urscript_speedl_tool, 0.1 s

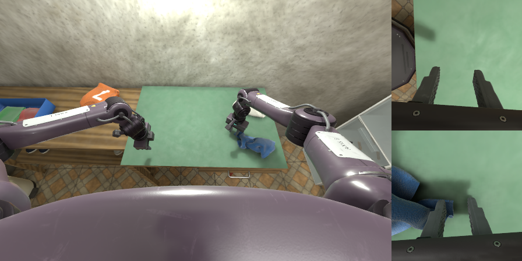R 228 758 423, 5 100 -5, -77 7 63, 30. L -226 646 301, 0 99 14, 1 -14 99, 46. Base. Head 0 60. Camera 778, 0 87 50, 100 0 0

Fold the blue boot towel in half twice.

speedl(in_tool([-0.002, -0.036, 0.007, 0.00, 0.00, 0.00]), a=5) # right
rq_move(186) # right
speedl(in_tool([0.000, 0.000, 0.000, 0.00, 0.00, 0.00]), a=5) # left
rq_move(149) # left
set_base([0.000, 0.000, 0.00])
set_head([0.00, 0.00])
